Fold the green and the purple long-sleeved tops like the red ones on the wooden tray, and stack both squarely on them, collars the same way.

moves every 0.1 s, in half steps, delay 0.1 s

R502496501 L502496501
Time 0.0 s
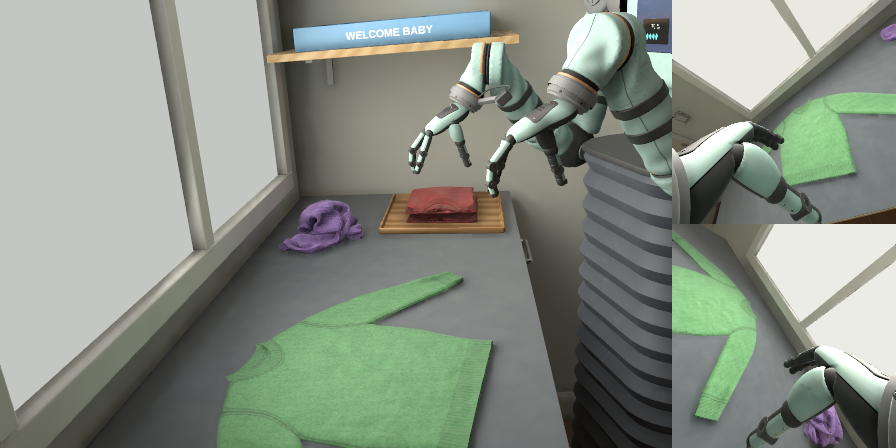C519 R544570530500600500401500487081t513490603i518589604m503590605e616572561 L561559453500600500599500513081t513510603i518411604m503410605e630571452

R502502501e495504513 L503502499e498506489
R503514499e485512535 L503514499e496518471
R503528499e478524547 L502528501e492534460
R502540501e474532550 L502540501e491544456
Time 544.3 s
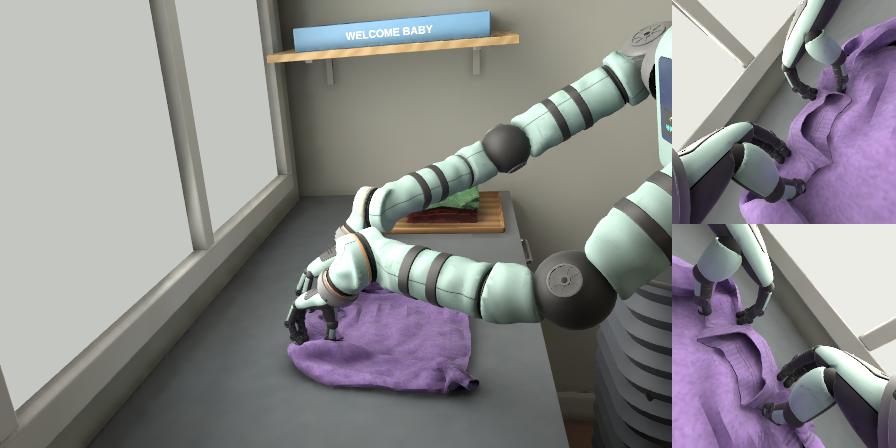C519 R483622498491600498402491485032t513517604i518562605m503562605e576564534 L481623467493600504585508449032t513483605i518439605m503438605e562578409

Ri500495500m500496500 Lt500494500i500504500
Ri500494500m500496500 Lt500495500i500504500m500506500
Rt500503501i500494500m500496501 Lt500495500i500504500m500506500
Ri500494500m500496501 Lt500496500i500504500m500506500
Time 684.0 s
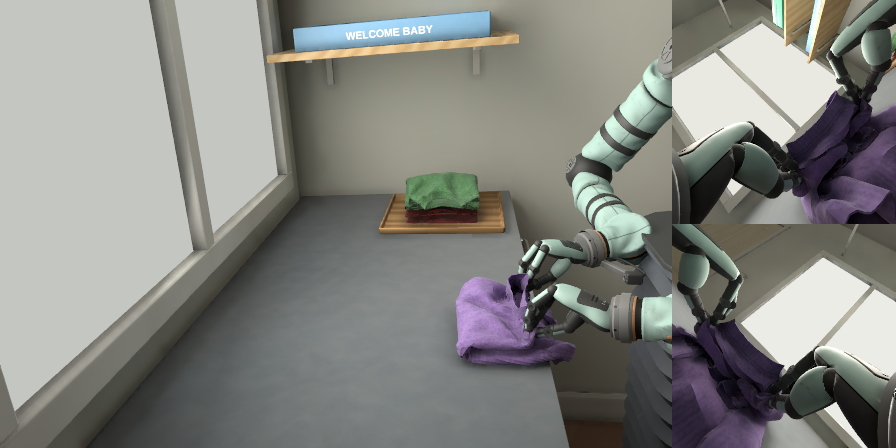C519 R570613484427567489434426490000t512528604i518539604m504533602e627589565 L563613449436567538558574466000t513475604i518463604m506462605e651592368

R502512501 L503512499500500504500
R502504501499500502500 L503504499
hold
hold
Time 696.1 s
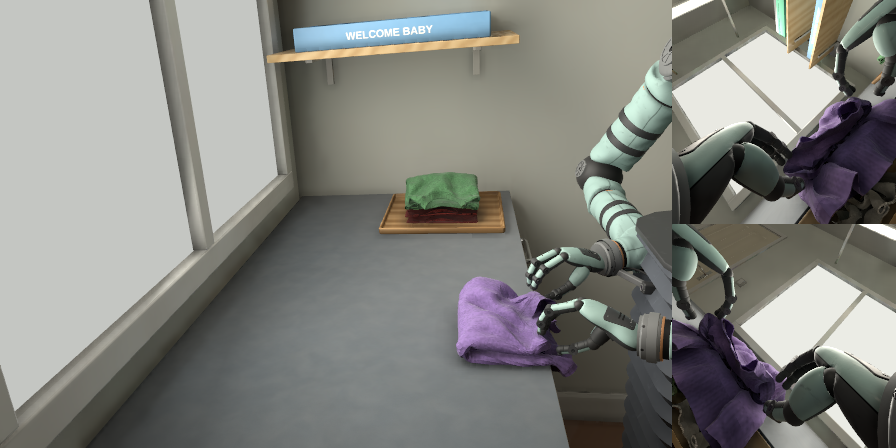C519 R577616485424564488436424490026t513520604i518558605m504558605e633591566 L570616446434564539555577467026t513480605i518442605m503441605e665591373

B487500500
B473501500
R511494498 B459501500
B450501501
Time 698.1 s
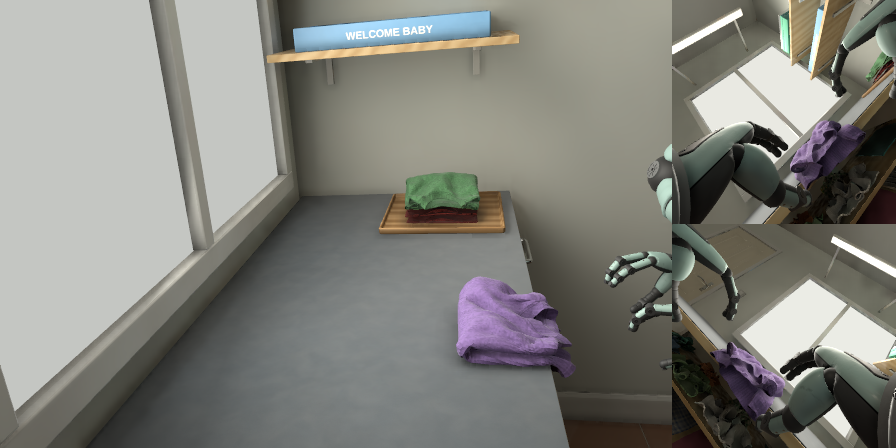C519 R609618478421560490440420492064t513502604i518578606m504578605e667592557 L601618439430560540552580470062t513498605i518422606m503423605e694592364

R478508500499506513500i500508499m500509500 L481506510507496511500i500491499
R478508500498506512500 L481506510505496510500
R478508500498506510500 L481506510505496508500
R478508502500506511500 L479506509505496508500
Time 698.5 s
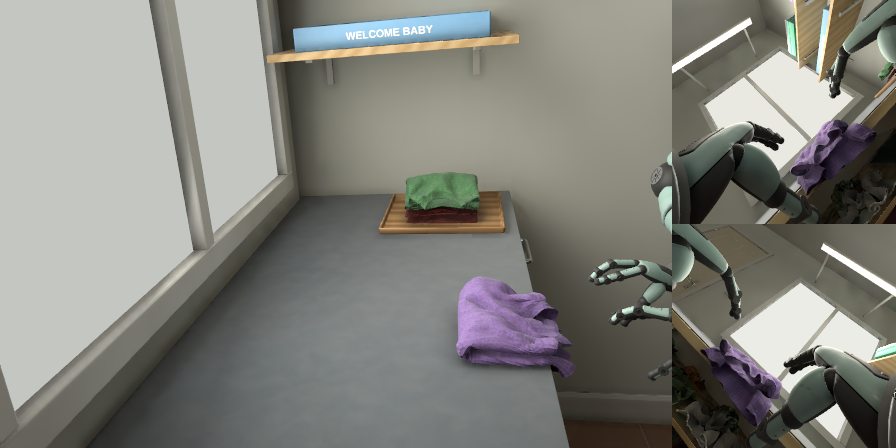C519 R604620478415552493448415496081t513489603i518589604m504590605e667594553 L597619442424552540546585476081t512510603i518411604m503411605e686594364

R478506502500504511500 L479506511503496510500
R477506500499504508500 L479506511503496508500
R477506500499504508500e486502480 L477504510503496508500
R476508502499504508500e486502482 L477504510503498508500
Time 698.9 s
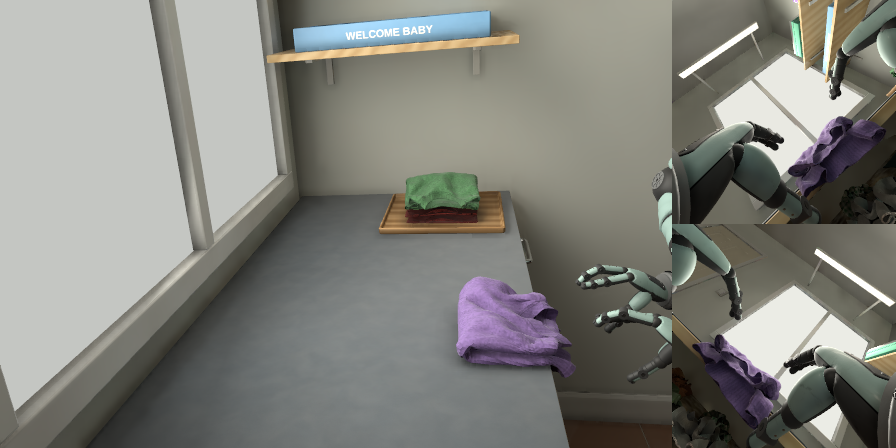C519 R598622478411546496454411498081t513489603i518589604m504590605e666596548 L591621444420546539541589480081t512511603i518411604m503411605e680597368

R474506501500504506500e488504481 L477504510504498506500
R473506503502506507500e489502479 L477504510502496505500
R473506503500504506500 L475504510502496505500
R473504503500504506500 L475502510502498505500
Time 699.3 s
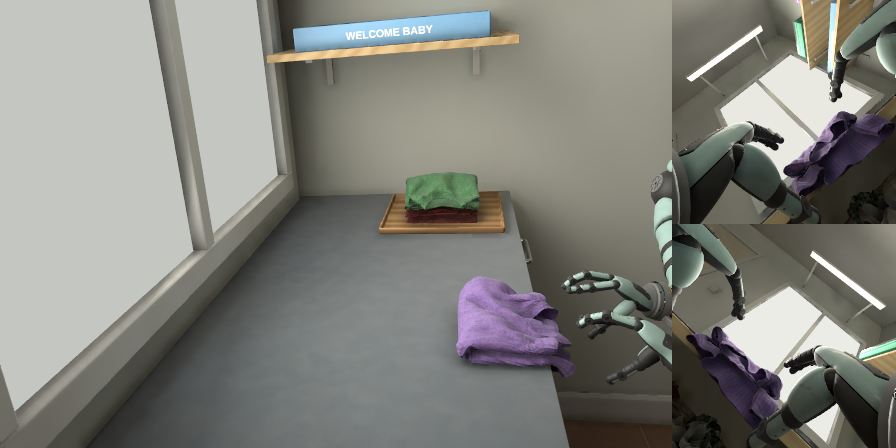C519 R591624478409541499459409499081t513489603i518589604m504590605e663596544 L585623446417541538537591483081t512511603i518411604m503411605e675600372

R476504502500504504500 L476502508500498504500
R478504502 L477502509500498504500
R485502501499502502500 L486500508
R491498501 L494498504
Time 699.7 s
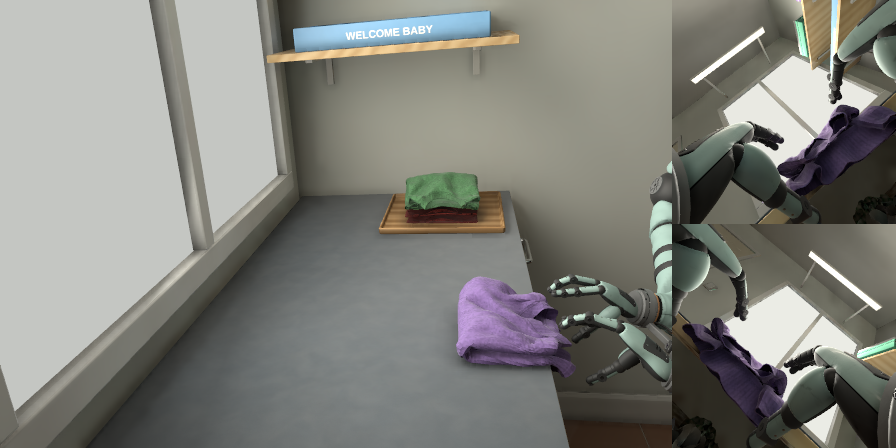C519 R586626479408538501462408500081t513489603i518589604m504590605e661596540 L580624448415537538534593485081t512511603i518411604m503411605e669601376

L497498501
hold
R502498501
hold
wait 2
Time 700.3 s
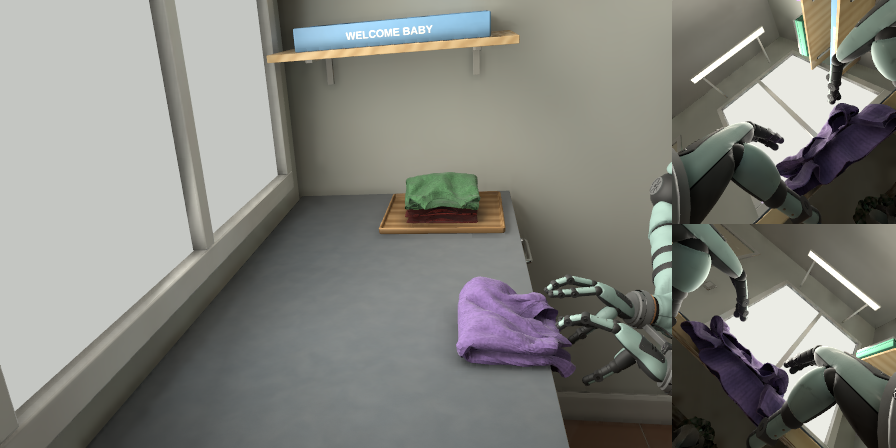C519 R585626479407538501462407501081t513489603i518589604m504590605e660596539 L579624448415538538534593484081t512511603i518411604m503411605e668601376

L503496499
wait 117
R499498502 L499498502
R496498500 L495498502
R493498502 L493496502
R492498503 L491496501
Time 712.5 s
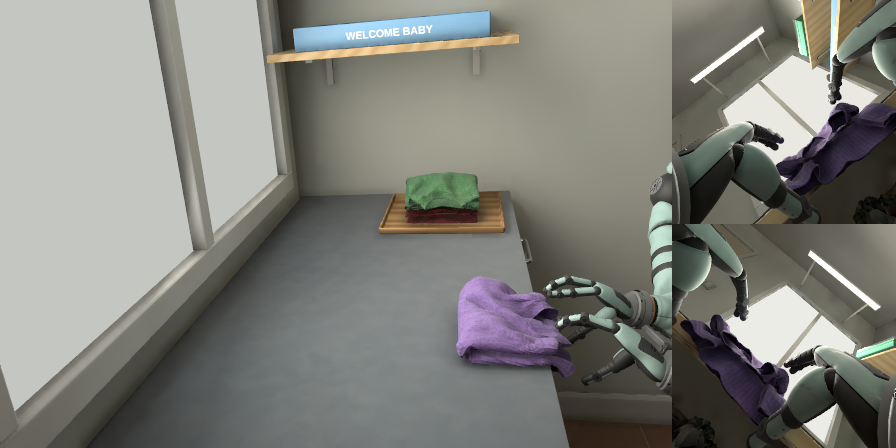C519 R584626479407538502462407501081t513489603i518589604m504590605e660596539 L578624448415538538534593485081t512511603i518411604m503411605e667601377

R490498503 L490498503
R489498502 L488498504
R486498503 L486496503
R486498503 L486496503
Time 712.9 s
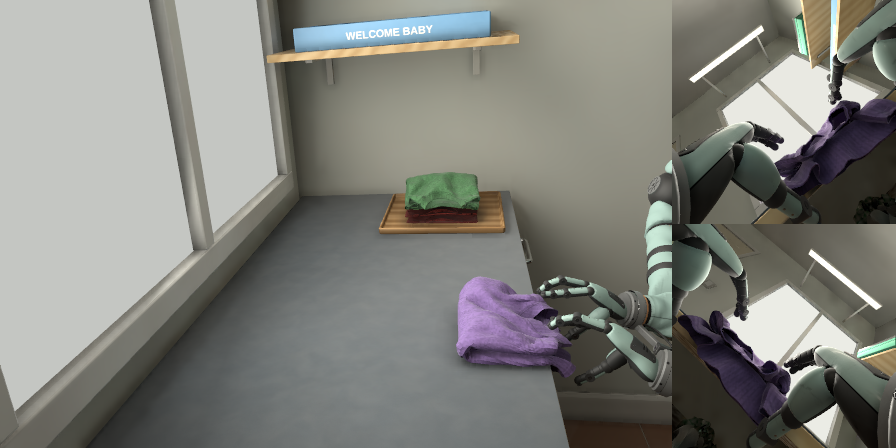C519 R582626480407538502462407501081t513489603i518589604m504590605e659596538 L576624449415538538534593484081t512511603i518411604m503411605e665601377

R486498503 L486498503
R486498503 L486496503
R484496503 L485496505
R483494504 L483496504
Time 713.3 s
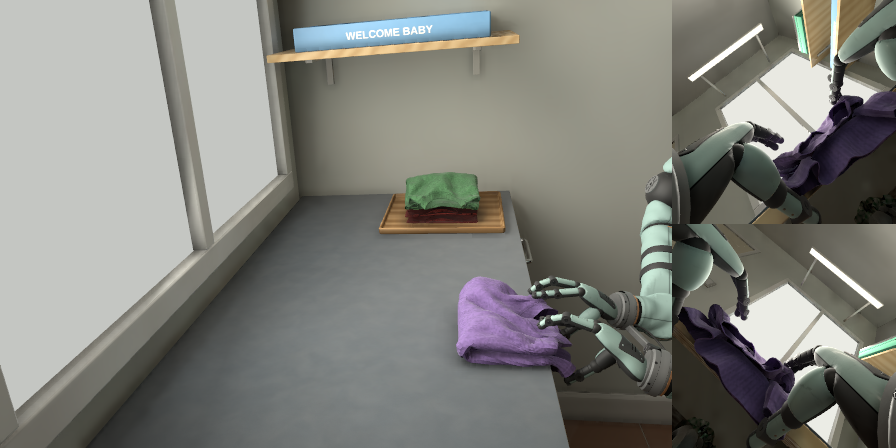C519 R578626480407538501462407501081t513489603i518589604m504590605e657595537 L572624449415537538534593485081t512511603i518411604m503411605e662601379

R483494506 L483496504
R485492505 L485494505
R490488503 L490492503
R497486501 L497490501
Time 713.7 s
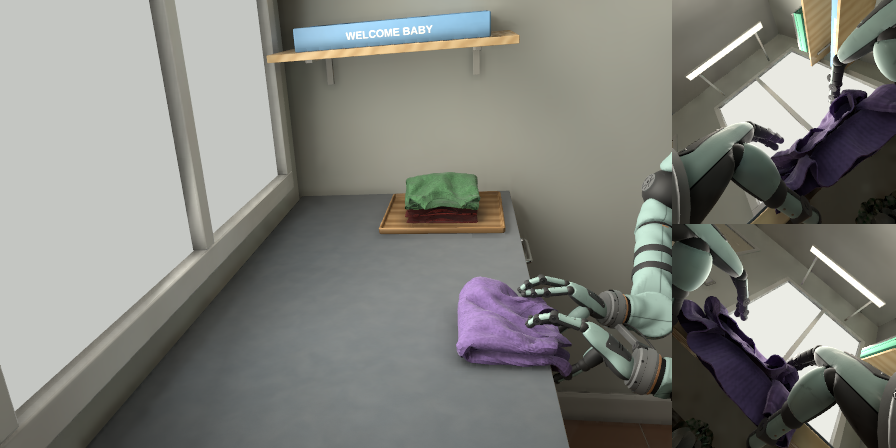C519 R574626481407538501462407501081t513489603i518589604m504590605e655594537 L568624450415538538534593485081t512511603i518411604m503411605e659601380

R502484501 L502488501
R504480500e492494510 L504486500e507502503
R504478500 L504484500
R504480500 L504484500
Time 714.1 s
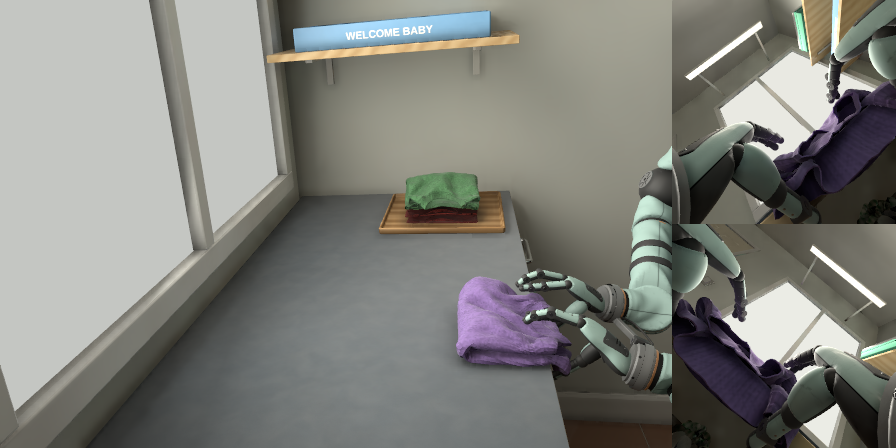C519 R574622481407538501462407501081t513489603i518589604m504590605e654593539 L568622451415538538534593484081t512511603i518411604m503411605e660602380

R502480501 L504484500
R502480501 L502482501
R503480499 L502480501
R502480501 L502480501
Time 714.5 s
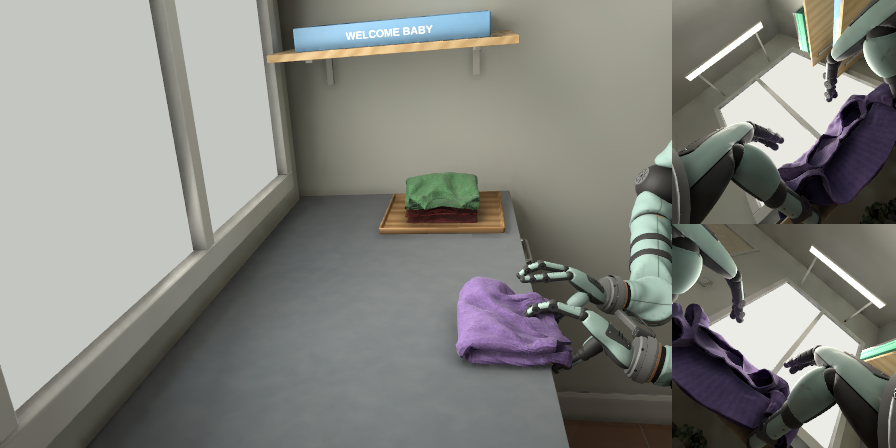C519 R574619481407538502462407501081t513489603i518589604m504590605e654592541 L568619450415538538534593484081t512511603i518411604m503411605e661602379

R502480501 L500480500
R500478500 L500478500
R499478502 L500478500502500501500
R497482501 L499482502
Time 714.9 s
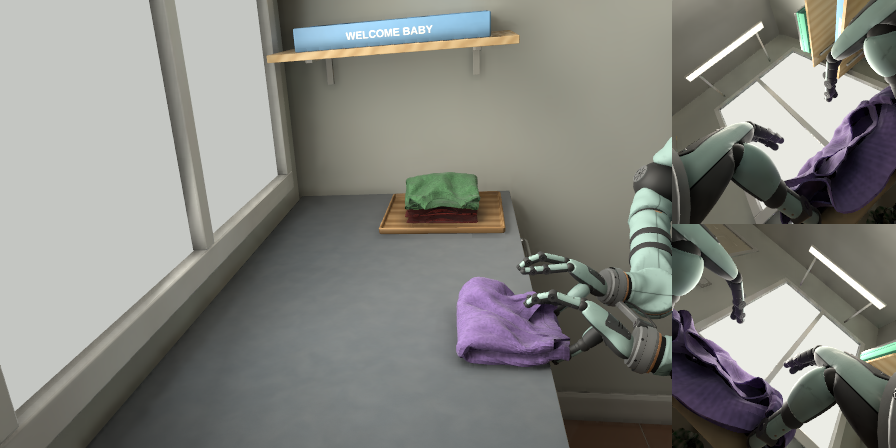C519 R574615481407538501462407501081t513489603i518589604m504590605e653591543 L568615450415538538534593484081t513511603i518411604m503411605e662602379

R496486500 L497486501
R493490502 L493490502
R492494503 L490494503
R492496503 L490496503
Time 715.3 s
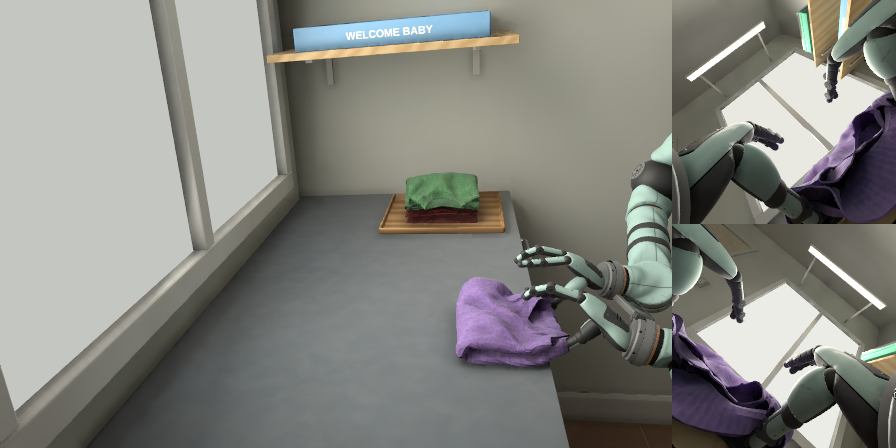C519 R572612481407538502462407501081t513489603i518589604m504590605e652590543 L567612451415537538534593485081t513511603i518411604m503411605e662602379

R493496502 L493496502
R496496500 L495496502
R497498501 L497496501
hold
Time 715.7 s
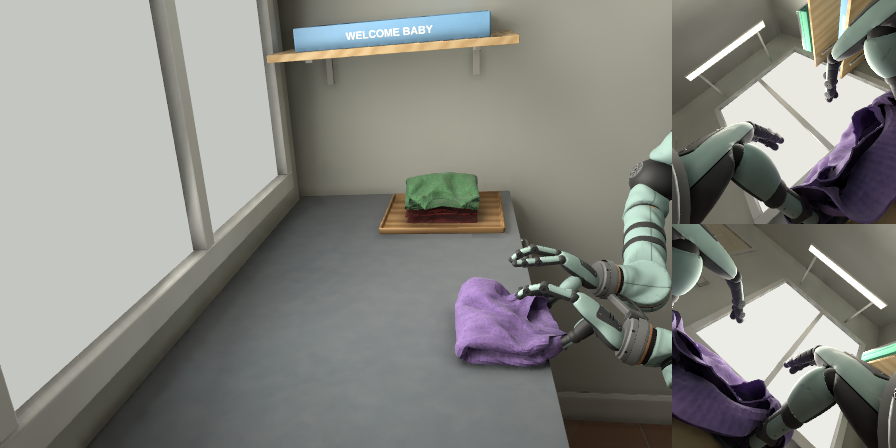C519 R571612482407538501462407501081t513489603i518589604m504590605e651590543 L565612451415537538534593485081t513511603i518411604m503411605e660601380

hold
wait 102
Rt500504501i500496501m500495500 Lt500490501i500508501m500504500
Rt500505501i500495501 Lm500505500
Rt500506501i500495501m500495500 Lt500491501i500507501m500505500
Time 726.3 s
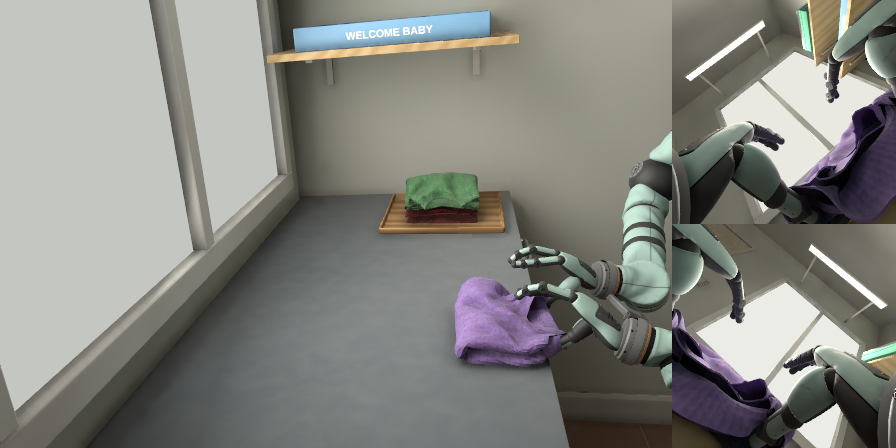C519 R570612482407538501462407501081t513491604i518586605m504587605e651590543 L564612451415537538534593485080t513506604i518415605m503413605e660601380

Rt500507500i500499499m500495500 L500498500498500499500t500493500i500506500m500505500
R500498500501500498500t500506500m500495500 Lt500493500i500505500m500505500
R500498500501500496500t500506500i500503498m500495500 L502498501499500497500t500493500i500505500m500505500
R503498499500500496500t500506500i500503498m500495500 Lt500493500i500505500m500505500
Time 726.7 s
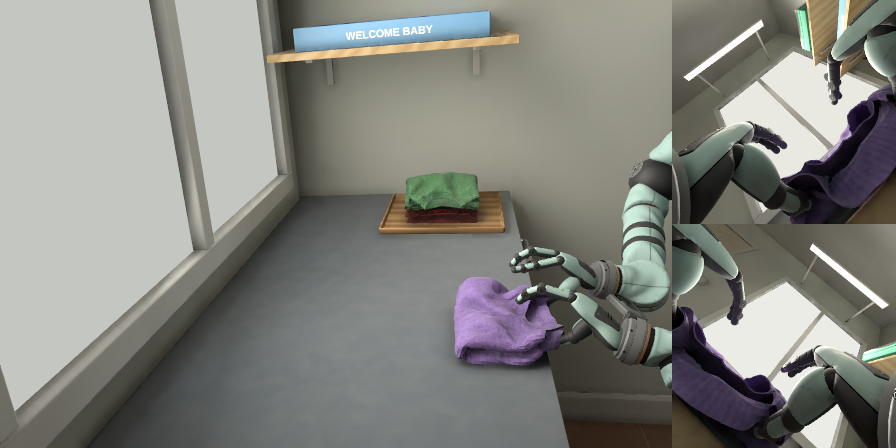C519 R570612482408539502461408500069t513499604i518579607m504581605e651590543 L564612451416538538535592484063t513497604i518423605m503419605e660601380

R503498499t500506500i500503498m500495500 L502498501499500497500t500493500i500505500m500505500
R502498501499500497500t500506500i500508498m500495500 L502498501499500497500t500494500i500505500m500505500
R500498500500500496500t500506500m500495500 L502498501499500497500t500495500i500505500m500505500
R500500500t500506500m500495500e492494503 L502498501499500497500t500496500i500505500m500505500
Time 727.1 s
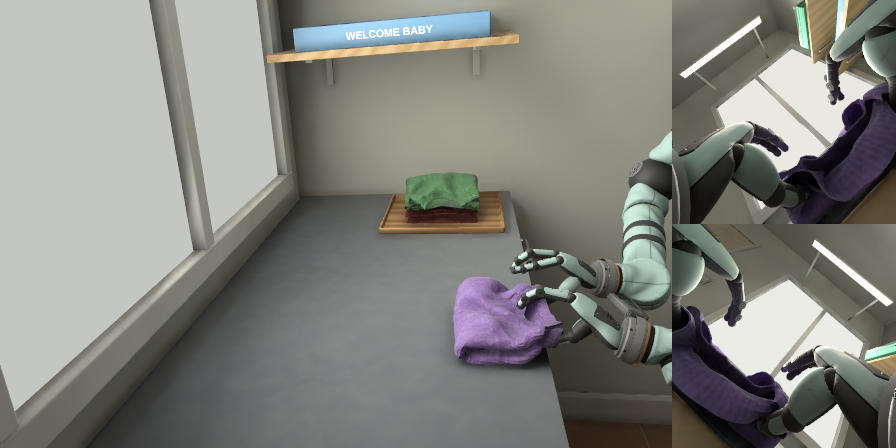C519 R570613481409541501459409501061t513505604i518582606m504575605e651590543 L564613451416540537537591484050t513490604i518429605m503425605e660602380

R503500499501500496500t500505500m500495500 L502500501499500497500t500496500i500505500m500505500
R503500499500500496500t500505500m500495500 L502500501499500497500t500496500i500505500m500505500
R500500500499500497500t500505500m500495500 L502500501499500497500i500505500m500505500
R502502501501500496500m500495500 L502500501499500497500t500497500i500505500m500505500
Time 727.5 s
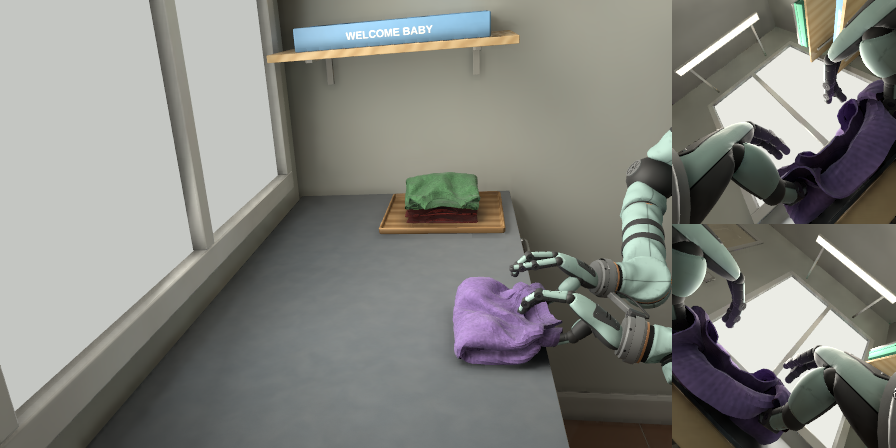C519 R570613481410544501456410501055t513511604i518587605m504569605e650589544 L564613451417543537539591483040t513486604i517435605m503431605e661602380

R502500501501500496500t500503500m500495500 L502502501497500497500t500497500i500505500m500505500
R500500500499500497500t500503500m500495500 Lt500497500i500505500m500505500
R501500498499500497500m500495500 L502500501499500497500t500497500i500505500m500505500
R503502499500500496500t500503500m500495500 L503502499500500496500t500497500i500505500m500505500
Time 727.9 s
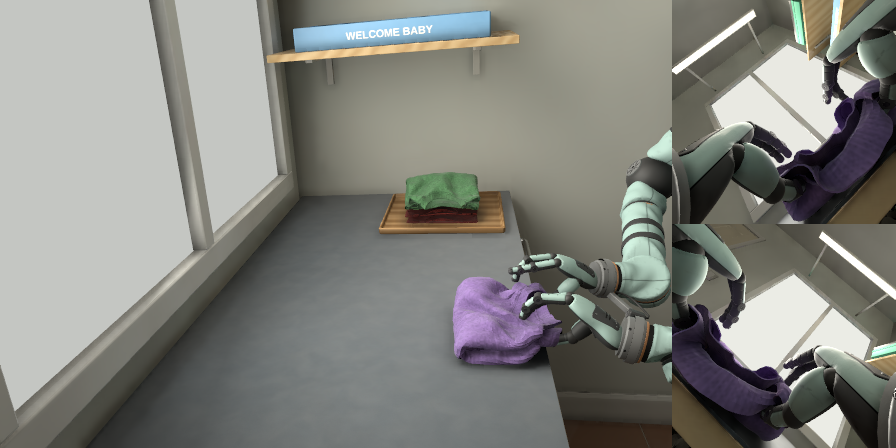C519 R570614481411546501454411501048t513514604i518587605m504563605e650589544 L564614451418545536541589482031t513483604i517441605m503437605e662602381

R502502501500500496500m500495500 L501502498t500497500i500505500m500505500
R502500501t500503500m500495500 L500502500499500497500t500496500i500505500m500505500
R500500500501500496500m500495500 L500502500497500497500i500505500m500505500
R500502500500500496500t500502500m499495500 L502502501t500496500i500505500m500505500
